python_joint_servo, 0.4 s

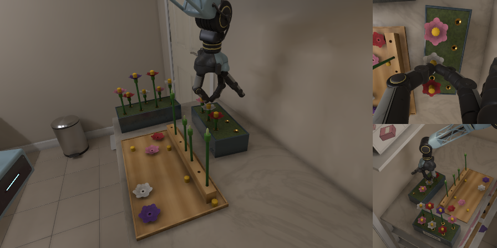R joints -14 41 24 80 -10 57 30, 740 410 176, 1 14 -99, 99 11 3, 0, tips 0 -12 176, 30 118 163, 0 9 178, -30 118 163. Torso joints 439. Camera 543 -266 479, 13 85 -51, 98 -18 -5
arm.servo_j([-0.244, 0.719, 0.411, 1.400, -0.178, 0.988, 0.531])
arm.gripper.move(0.000)
arm.move_thumb(0.000, -0.012, 0.176)
arm.move_index(0.030, 0.118, 0.163)
arm.move_middle(0.000, 0.009, 0.178)
arm.move_ring(-0.030, 0.118, 0.163)
torso.move(0.439)

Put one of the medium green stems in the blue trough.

arm.servo_j([-0.244, 0.716, 0.411, 1.397, -0.177, 0.993, 0.531])
arm.gripper.move(0.026)
arm.move_thumb(0.000, -0.025, 0.176)
arm.move_index(0.030, 0.125, 0.157)
arm.move_middle(0.000, 0.023, 0.178)
arm.move_ring(-0.030, 0.125, 0.157)
